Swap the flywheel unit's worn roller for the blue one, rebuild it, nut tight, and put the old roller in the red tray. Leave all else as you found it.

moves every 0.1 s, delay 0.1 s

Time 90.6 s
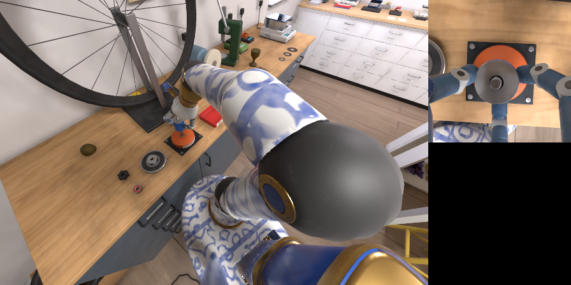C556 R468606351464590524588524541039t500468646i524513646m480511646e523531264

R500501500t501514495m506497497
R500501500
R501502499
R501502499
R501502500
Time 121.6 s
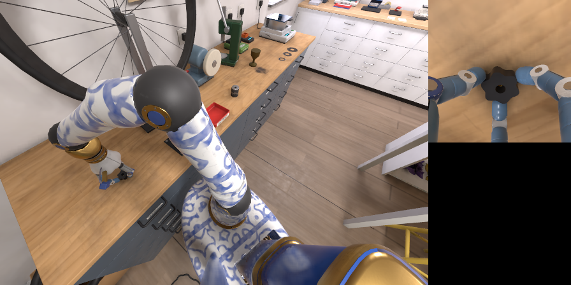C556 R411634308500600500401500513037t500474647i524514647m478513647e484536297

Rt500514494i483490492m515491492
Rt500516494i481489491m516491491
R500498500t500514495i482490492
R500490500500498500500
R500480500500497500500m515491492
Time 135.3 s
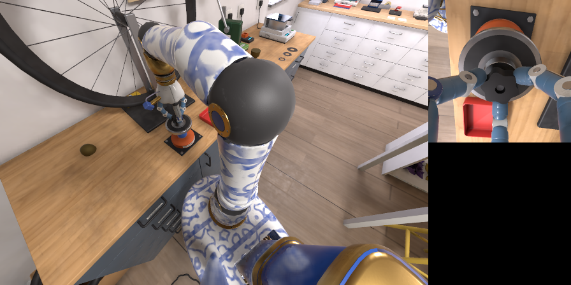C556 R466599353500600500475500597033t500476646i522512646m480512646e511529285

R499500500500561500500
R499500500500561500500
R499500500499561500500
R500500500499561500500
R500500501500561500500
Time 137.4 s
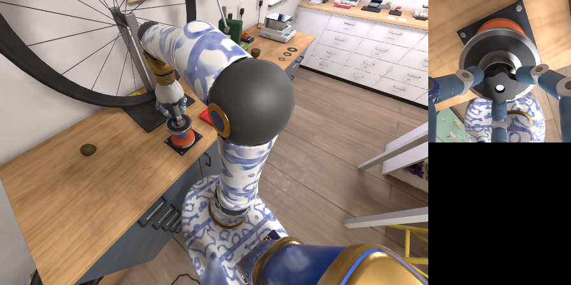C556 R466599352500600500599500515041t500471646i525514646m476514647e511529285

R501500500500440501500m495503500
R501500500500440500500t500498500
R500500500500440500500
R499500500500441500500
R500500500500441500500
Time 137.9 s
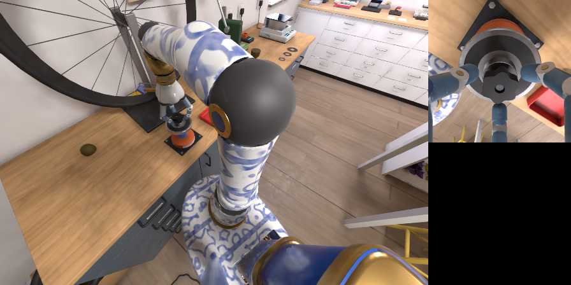C556 R466599352500600500533500594051t500467646i529517646m471517647e511529285

R500500500501441501500
R500500500501441501500
R500500500500441500500
R500500501500441500500
R500500500500441500500
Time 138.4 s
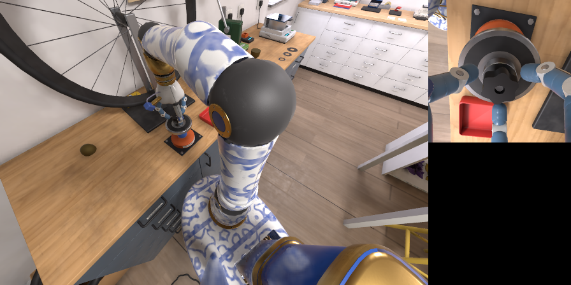C556 R466599352500600500434500575051t500467646i529517646m471517647e511529285

R500500500501440500500
R500500500501440500500
R500500500500440500500
R501500500500441500500
R500500500501441500500
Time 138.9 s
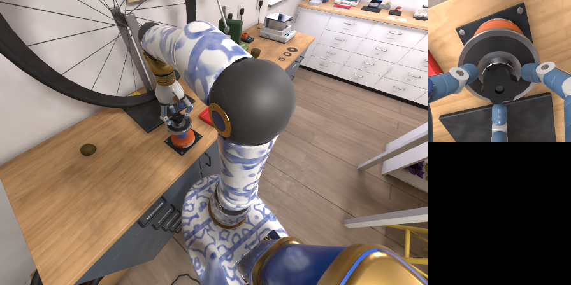C556 R466599352500600500403500478051t500467646i529517646m471517647e511529285

R500500500501440501500
R500500500500441500500
R500500500500440500500
R500500500501440500500
R500499500501445501500
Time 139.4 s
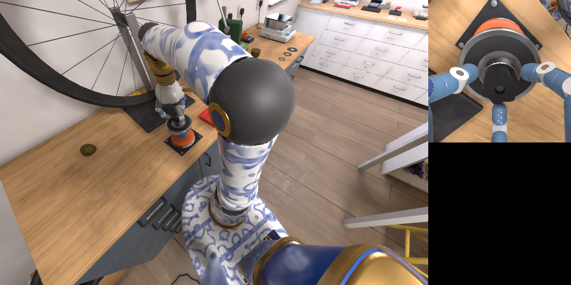C556 R466599352500600500474500404051t500467646i529517646m471517647e511529285

R500499500500465500500
R500500500500486500500
hold
hold
Rt500502500i498499500m503499500
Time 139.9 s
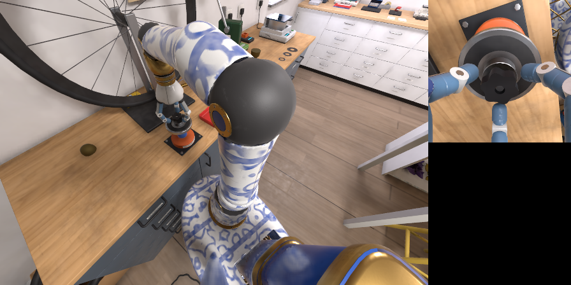C556 R466599352500600500505500400051t500467646i529517646m471517647e511529285

Rt500504500i496498500m505497500
hold
Rt500504500i496498500m505497500
Rt500504500i496498500m505497500
Rt500504500i496498500m505497500
Rt500504500i496498500m505497500
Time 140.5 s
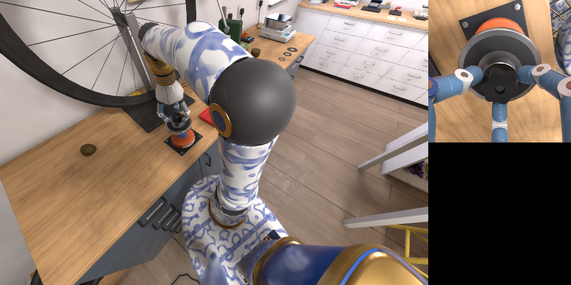C556 R466599352500600500505500400038t500473646i524514646m477513647e511529285

Rt500501500i501500500m500500499
Rt500506498i491495497m510494496
Rt500513494i482490491m519489490
R500500500500504500500t500519491i476486486m526485485
R500500500500524500500t500515493i480488489m522488488
R501499500500546500500t500512495i484491492m517490491
R501499500499558500500i482491492m518489491
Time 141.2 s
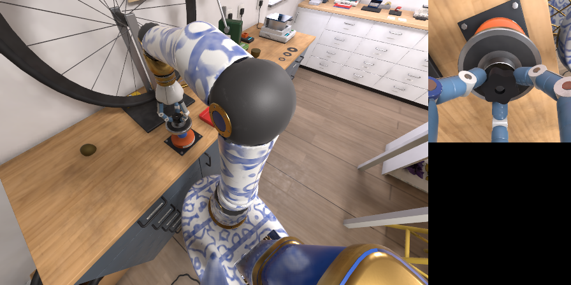C556 R466599352500600500482500402033t500475646i522512646m480512646e512529285

R501499500499560500500t500515494i480490490m520487489
R501500500499561499500t500517493i478489488m522486487
R500500500499561499500t500517492i477488487m524486486
R500499500499561500500
R500499500500561500500
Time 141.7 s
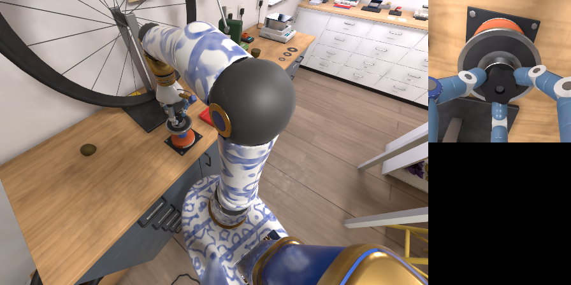C556 R466599353500600500405500469033t500476646i522512646m480512646e511529285

R500500499500561500500
R500500499499561500500
R500499500499561500500
R500500500499561500500
R500500500499561500500
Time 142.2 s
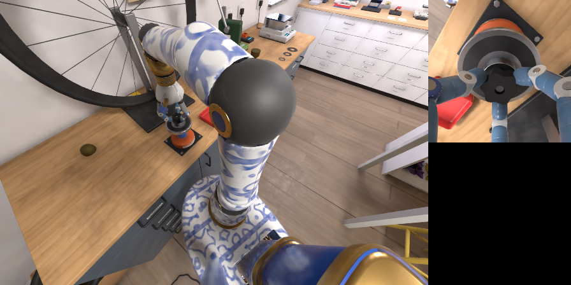C556 R466600353500600500428500570033t500475645i521512646m480512646e511529285

R500500500499562500500
R500500500499561500500
R500500500500561500500
R499500500500560500500
R499500500500560500500
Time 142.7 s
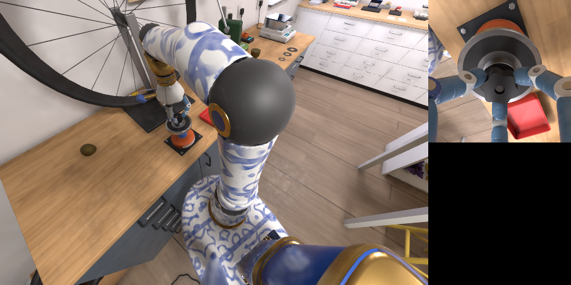C556 R466600353500600500530500595033t500475645i522512646m480512646e511529285

R499500500499560500500
R500500500499562500500
R500500500500561500500
R500500500500561500500
R500500501500561500500
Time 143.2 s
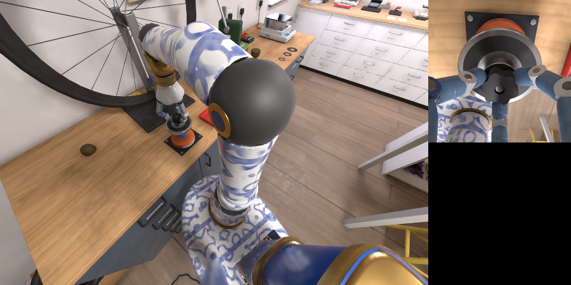C556 R466600352500600500598500518032t500475645i521512646m480512646e511529285

R500500501499557500500m523485487
R500500501500537500500
hold
hold
R500500500500500500500
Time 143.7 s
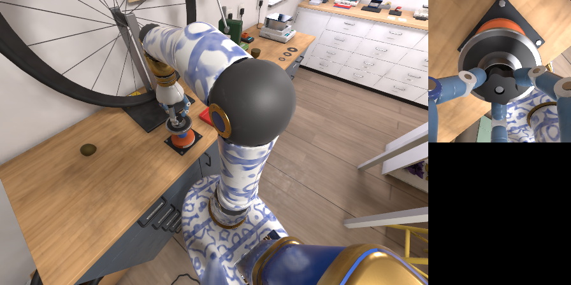C556 R466600352500600500589500454032t500475645i521512645m479511646e511529285

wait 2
R500499501t500511495i485493493m516491492
R500498501500499500500t500504499i495497498m506497498
R500498501500495500500t500499500i501500500m499500500
R500498500500488500500t500499500i501500500m499500500
R500499500500469500500t500498500i502500500m499501500
R500499500501451500500t500498500i502501500
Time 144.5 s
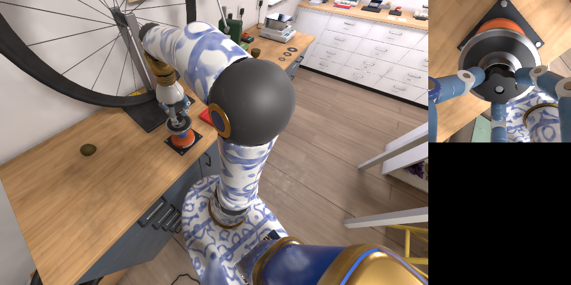C556 R466599352500600500594500466037t500473646i523514646m476512647e511529285

R500500500501442500500t500495500i505502500m495504500
R500500500500440500500t500494500i505503500m494505499
R500500500500440500500t500496500m495504499
R500500500500441501500m498502500
R500500500500441501500
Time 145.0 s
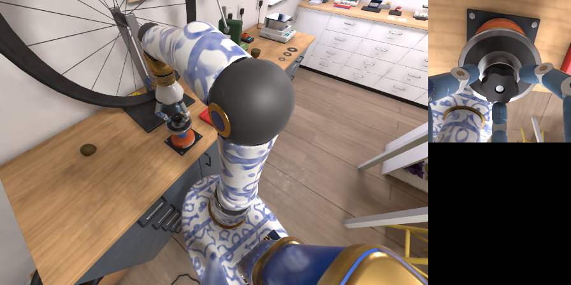C556 R466599352500600500577500564050t500467646i528517646m471517646e511529285

R500500500500440500500
R500500500501441500500
R500500500501440500500t500499501
R500500500500440500500
R500500500500440500500
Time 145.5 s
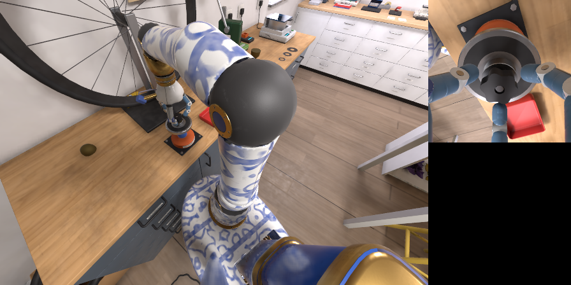C556 R466599352500600501481499598051t500467646i528517646m471517647e511529285

R500500500500440500500
R501500500500440500500
R500500501500441500500
R500500500500441501500
R500500500500441500500
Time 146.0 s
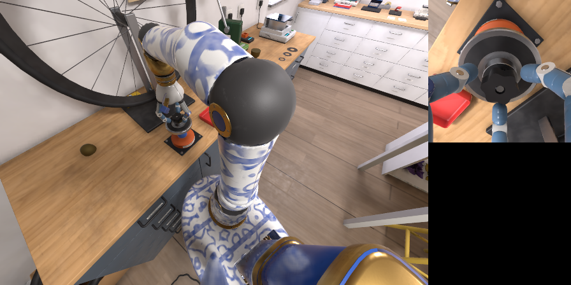C556 R466599353500600500405500531051t500466647i528517646m471517647e511529285

R500500500501440500500
R500500500501441500500
R500500500501440501500
R500500500500441500500
R500500500500441500500
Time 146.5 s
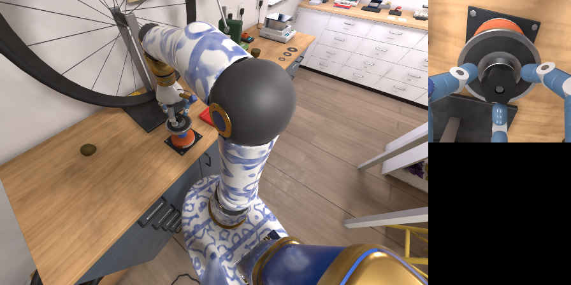C556 R466600353499600500428500430051t500466647i528517646m471517647e511529285

R500500500501441500500
R500499500501445501500
R500499500500464500500
R500500500
hold
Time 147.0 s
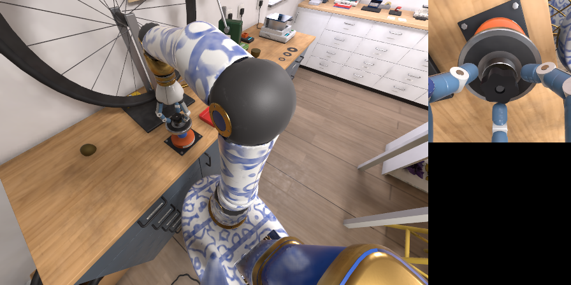C556 R466599352500600500505500400051t500466647i528517646m471517647e511529286

hold
Rt500504500i499499501m502498500
Rt500506500i497498501m504497500
Rt500506500m504497500
Rt500506500i495497500m505498500
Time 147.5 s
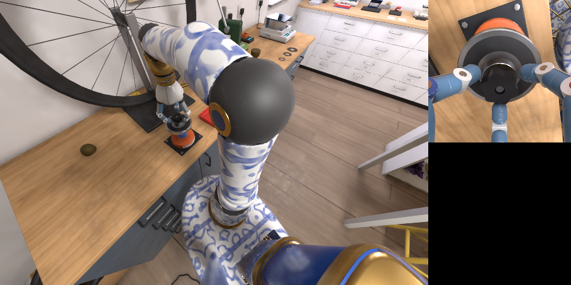C556 R466600352500600500505500400044t500471647i527516647m474515647e511529286

Rt500506500i495497500m505498500
Rt500506500i495497500m505498500
Rt500501500i495497500m504497500
Rt500505498i495497498m505497498
Rt500513494i486491493m514492493
Rt500521490i478487487m522487487
R500500500500504500500t500522490i476486486m524486486
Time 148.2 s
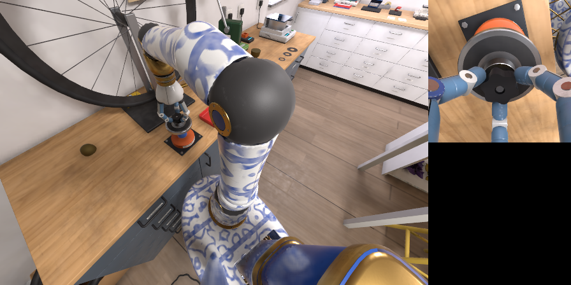C556 R466600352500600500505500400033t500476647i522513647m479513646e511529285

R500499500500524500500t500521490
R500499500500546500500
R500499499500557500500m522486487
R500499499500561500500
R500499500499561500500
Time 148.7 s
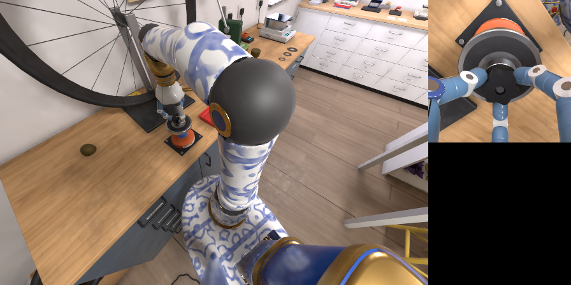C556 R466600352500600501444500417032t500476646i522512646m479513646e511529285

R500499500499562500500
R500500500499560500500
R500500499500560500500
R500499500499561500500
R500499500499561500500
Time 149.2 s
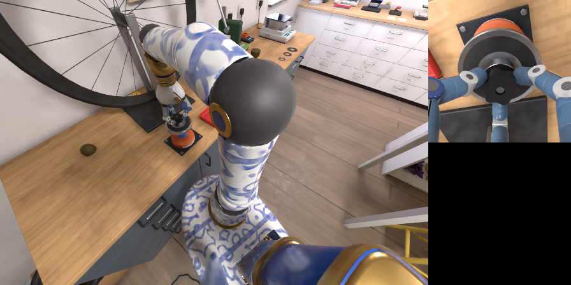C556 R466600352500600501401500512032t500476646i521512646m479513646e511529285

R499500500499561500500
R499500500500561500500
R500500500499561500500
R500500500499561500500
R499500500499561500500
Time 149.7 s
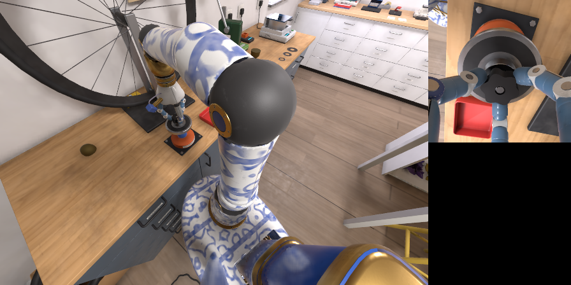C556 R466600352500600500466500594032t500476646i522512646m479513646e511529285

R500500500500560499500
R500500500500561499500
R500500501500561500500
R500500501500561500500i476487486m522485487
R500500501499560500500
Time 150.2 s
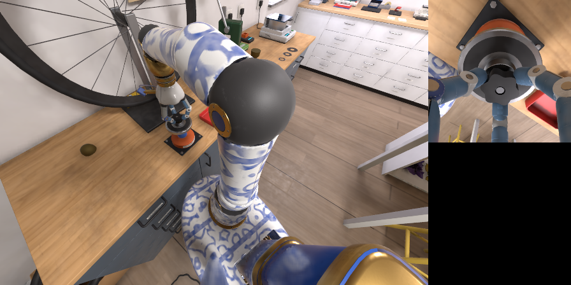C556 R466600352500600500567500574032t500476646i521512646m479512646e511529285

R500500500499561500500
R500500500500561500500
R500500500500560499500
R500500500500556500500
R500500500500536500500
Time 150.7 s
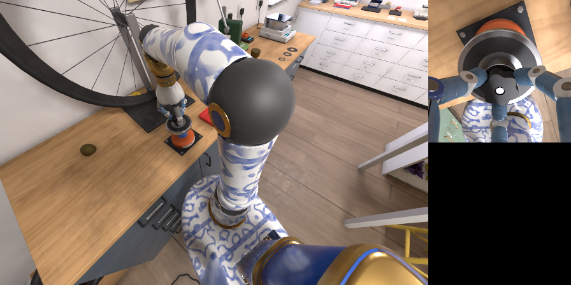C556 R466600352500600500597500475032t500476646i521513646m479512646e511529285

R501500500500514500500
hold
hold
R500499500t500515493i482489491m517489491
R500498500t500505498i494496498m506496498
R500498500500496500500t500499500i501500500m499500500
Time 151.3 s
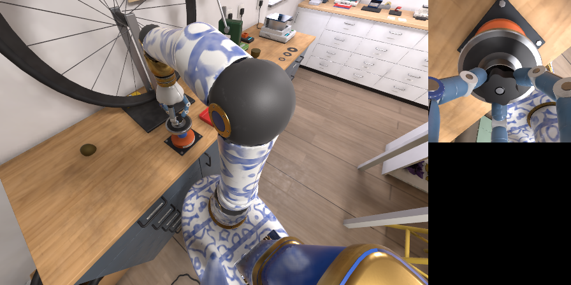C556 R466600352500600500589500455033t500476647i521513646m478512646e511529285

R500498500500488500500t500499500i501501500m499501500
R500499500500469500500t500499500i501501500m499501500
R500499500500451500500t500498500i502501500m499501500
R500500500500442500500t500494500i505502500m496503500
R500500500501441501500t500493500i507503500m494504500
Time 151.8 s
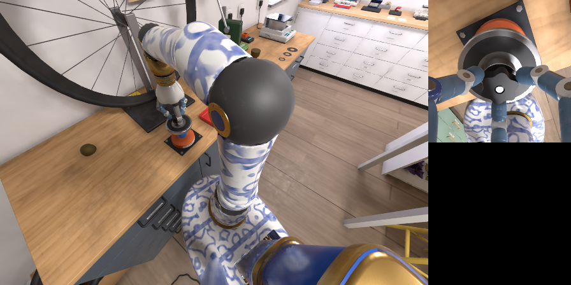C556 R466600352500600500599500515041t500472647i524515647m475514647e511529285

R500500500501441501500i505502500m496503500
R500500500500440500500
R500500500500440500500
R500500500500441500500
R501500500500441501500
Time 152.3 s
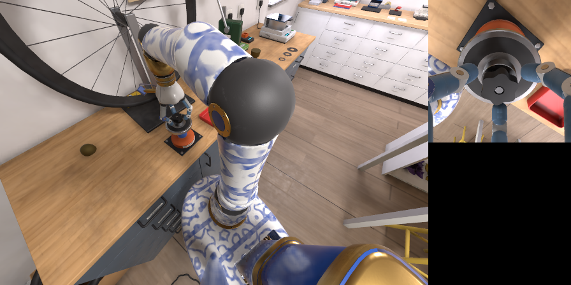C556 R466600352500600500534500594051t500466647i529517647m471516647e511529285

R500500500500440500500
R500500500501440500500
R500500500501441500500
R500500500500441500500
R500500500500441500500
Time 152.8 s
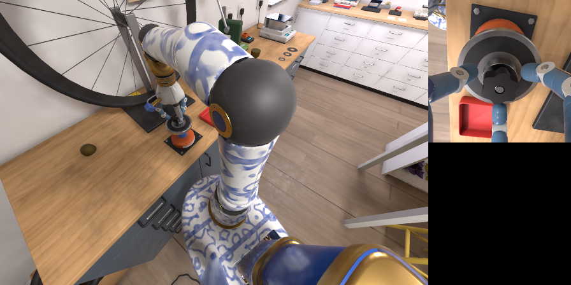C556 R466600352500600500434500575051t500466647i529517647m471516647e511529285

R500500500500440500500
R500500500500440500500
R500500500500440500500
R500500500500441501500
R500500500501440501500
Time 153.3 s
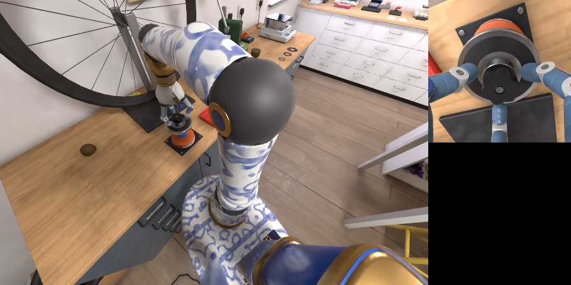C556 R466600352500600500403500477051t500466647i529517647m471516647e511529285

R500500500501440500500
R500500500501441500500
R500500500500441500500
R500500500500441500500
R500499500501443500500
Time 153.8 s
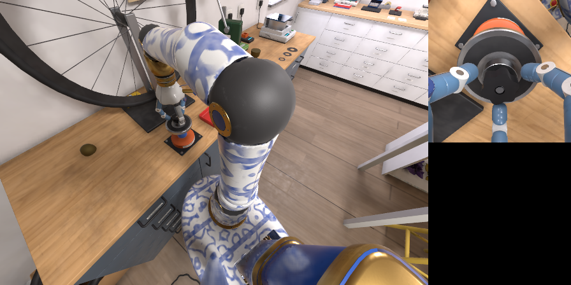C556 R466600352500600500473500404051t500466647i529517647m471516647e511529286

R501499500501464501500
R501500500500486500500
R500500500
hold
hold
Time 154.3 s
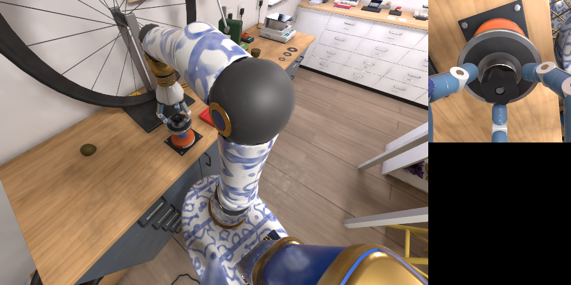C556 R466600352500600500505500400051t500466647i529517647m471516647e511529286

hold
Rt500506500i495497500m504497500
hold
Rt500506500m504498500
Rt500506500i495497500m505498500
Rt500506500i495497500m505498500
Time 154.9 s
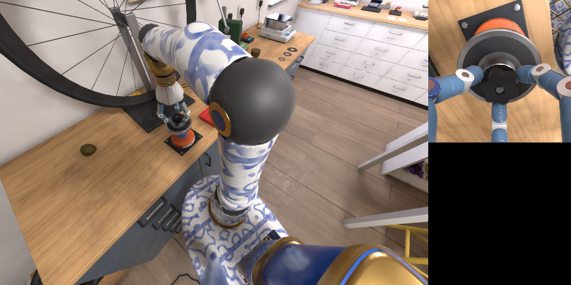C556 R466600352500600500505500400039t500473647i524514647m476514647e511529285

Rt500506500i495497500m504498500
Rt500503499i498499499m501499499
Rt500512495i486492494m513492494
Rt500521489i475485485m525486486
Rt500527485i468481478m531482479
R500500500500513500500t500526486i469482479m530482480
R500499499500535500500
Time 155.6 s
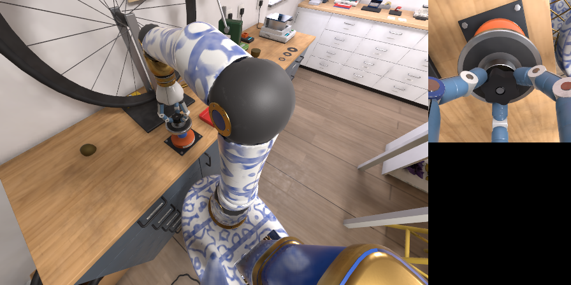C556 R466600353500600500503500400032t500477646i521512646m479513646e511529285

R500499499500551500500
R500499499500558500500m529482481
R500499499499558500500
R500499500499558500500
R500499500499559500500
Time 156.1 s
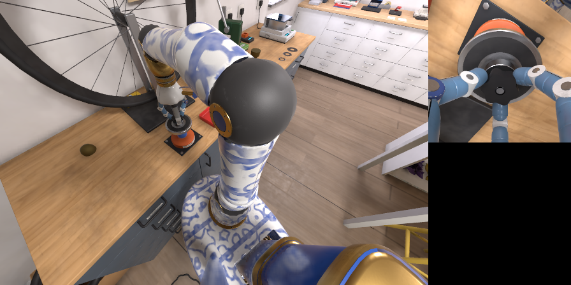C556 R466600352500600500422500437032t500477646i521512646m479513646e511529285

R500499500500558500500
R499499500500559500500
R499499500499558500500
R499499500499558500500
R499499500499559500500
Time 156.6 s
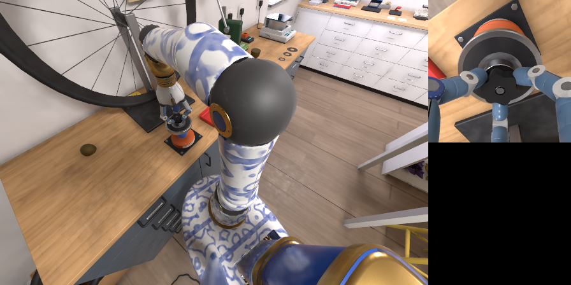C556 R466600352500600500407500536032t500477646i521512646m479513646e511529285

R500499500500559500500
R500499500500558500500
R500499501500559500500
R500499501499559500500
R500499501499555500500
